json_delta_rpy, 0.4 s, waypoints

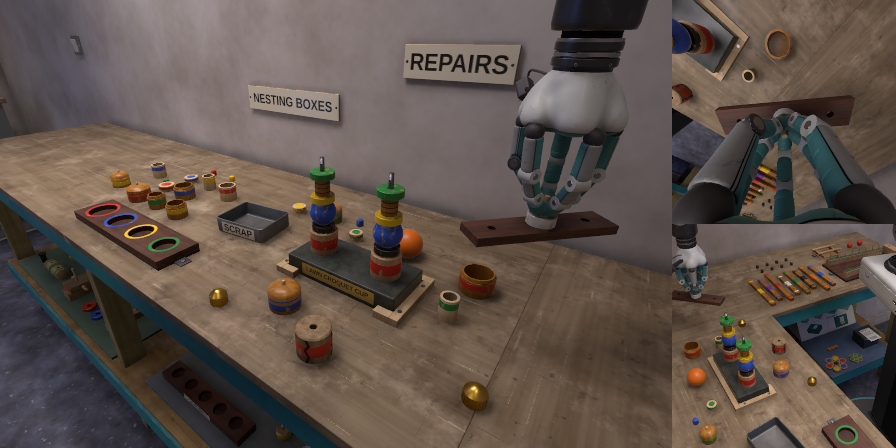R 692 -240 206, 0 0 -100, 1 -100 0, 3, tips 0 -9 146, 10 -4 147, 6 8 147, -4 8 146, -8 -3 148. Base. Camera 232 -396 387, 57 69 -45, 77 -64 -1

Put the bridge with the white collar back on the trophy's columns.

{"arm": {"position": {"x": -35.5, "y": 100.0, "z": 70.6}, "rotation": {"roll": -0.1, "pitch": 0.4, "yaw": -22.9}, "grip": 0.00, "thumb": {"thumb_x": 0.0, "thumb_y": 10.7, "thumb_z": -6.7}, "index": {"index_x": -14.9, "index_y": 6.0, "index_z": -9.9}, "middle": {"middle_x": -10.0, "middle_y": -13.8, "middle_z": -10.8}, "ring": {"ring_x": 8.0, "ring_y": -14.0, "ring_z": -10.0}, "little": {"little_x": 16.8, "little_y": 7.0, "little_z": -10.8}}, "base": {"forward": -0.1, "left": 0.0, "turn_left": 0.0}}
